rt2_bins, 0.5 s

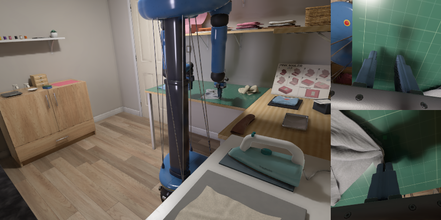R 393 -92 842, 0 0 -100, -9 -100 0, 2. L 370 214 873, 1 0 -100, 100 0 1, 32. Base. Camera -1204 -837 1380, 70 62 -36, 64 -76 -6

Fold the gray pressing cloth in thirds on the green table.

0 128 127 124 128 117 128 240 190 85 133 129 120 128 167 128 128 128
